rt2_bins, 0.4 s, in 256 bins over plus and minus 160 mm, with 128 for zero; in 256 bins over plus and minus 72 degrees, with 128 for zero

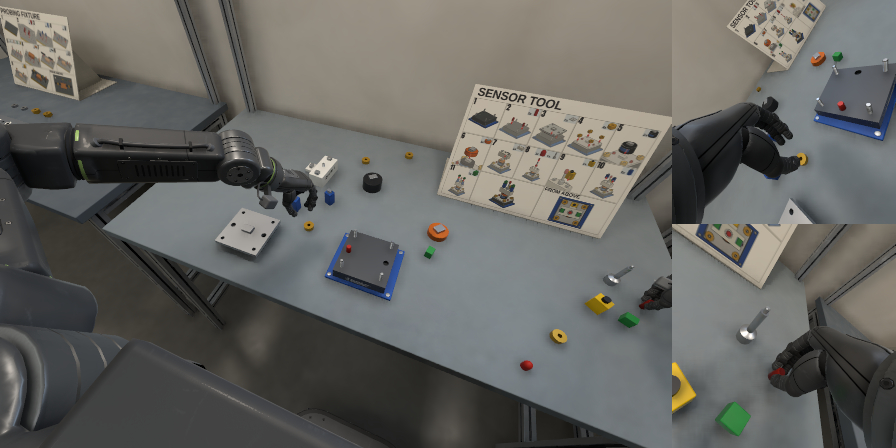R 606 -502 26, 0 0 -100, 94 -35 0, 5, tips 13 29 104, 20 45 105, 6 47 105, -8 34 52, -17 33 47. L 491 257 132, 0 -1 -100, -86 51 -1, 24, tips 13 -21 104, 20 -57 106, 5 -58 105, -8 -34 55, -18 -33 50. Base. Head 22 50. Camera 125 28 594, 59 24 -77, 37 -93 0

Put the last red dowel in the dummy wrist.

0 122 157 162 128 127 134 255 128 128 128 128 128 128 128 128 128 128 128 127 128 128 126 128 128 128 128 128 128 177 128 128 128 128 128 128 128 128 128 128 128 128 128 128 128 128 128 128 128 128
